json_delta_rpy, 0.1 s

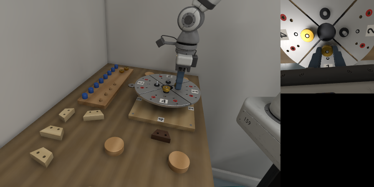R 369 -192 115, 0 0 -100, -29 -96 0, 27. Base. Camera 575 338 388, -10 -86 -51, -99 9 6

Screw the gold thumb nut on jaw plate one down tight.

{"arm": {"position": {"x": 0.2, "y": -0.3, "z": 0.0}, "rotation": {"roll": 0.0, "pitch": 0.0, "yaw": -11.5}, "grip": 0.00}}
